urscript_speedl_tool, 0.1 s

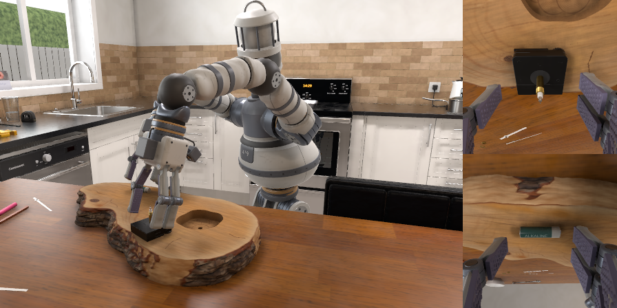R -219 267 822, -22 79 -58, 93 0 -36, 72. L -154 266 591, -24 94 -24, 71 0 -70, 84. Camera 344, 0 25 97, 100 0 0

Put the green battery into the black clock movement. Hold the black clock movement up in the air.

speedl(in_tool([0.006, -0.002, 0.036, 0.00, 0.00, 0.00]), a=5) # right
rq_move(121) # right
speedl(in_tool([0.001, -0.001, 0.046, 0.01, -0.05, 0.00]), a=5) # left
rq_move(97) # left
